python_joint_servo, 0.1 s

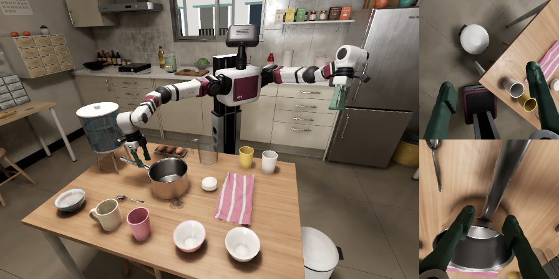R joints -10 91 58 106 -81 -83, 246 -677 134, 12 13 -99, -72 69 0, 42. L joints 92 22 33 -147 109 -152, 617 95 362, 23 -24 -94, 22 -93 29, 100. Torso joints 689. Camera 1086 -750 687, -77 39 -50, 47 88 -3
right.servo_j([-0.171, 1.586, 1.012, 1.848, -1.422, -1.446])
right.gripper.move(0.042)
left.servo_j([1.605, 0.376, 0.575, -2.562, 1.897, -2.653])
left.gripper.move(0.100)
torso.move(0.689)

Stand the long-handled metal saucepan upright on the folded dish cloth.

right.servo_j([-0.157, 1.539, 1.029, 1.797, -1.402, -1.421])
right.gripper.move(0.039)
left.servo_j([1.605, 0.376, 0.574, -2.562, 1.897, -2.653])
